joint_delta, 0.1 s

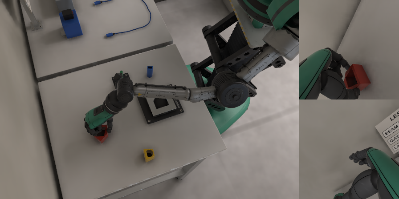R joints 52 58 -26 122 -112 45 -82, 511 -104 452, 23 95 -20, 97 -24 -1, 96, tips 15 -12 123, 21 106 124, 4 106 125, -13 107 122, -28 104 102. L joints 46 23 -27 63 10 -62 5, 667 328 34, 3 36 -93, -100 6 -1, 29, tips 15 -16 124, 15 -75 125, 6 -44 68, -10 -40 61, -21 -39 55. Torso joints 317. Base. Camera 582 640 929, -12 -41 -91, -98 19 4

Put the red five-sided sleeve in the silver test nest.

R500500500501500500501500 L487524507544547495445485t501481497i502519496m500500498r500500498l500500499 B500500500
